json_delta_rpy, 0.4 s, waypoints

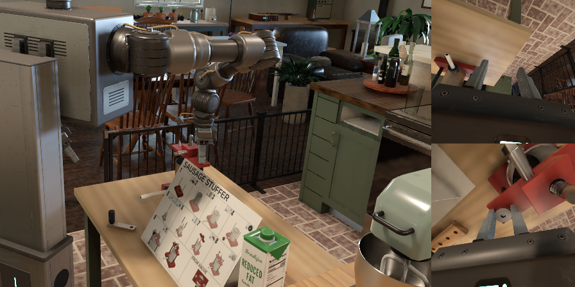R 445 -261 214, -1 0 -100, 88 48 -1, 29. L 297 186 175, 43 -25 -87, 50 87 0, 56. Base. Camera -950 -851 852, 87 34 -36, 38 -92 7

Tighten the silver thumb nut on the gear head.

{"right": {"position": {"x": 0.6, "y": 0.2, "z": -0.2}, "rotation": {"roll": -0.4, "pitch": -0.3, "yaw": -53.8}, "grip": 0.01}, "left": {"position": {"x": 0.4, "y": 0.0, "z": -0.2}}}
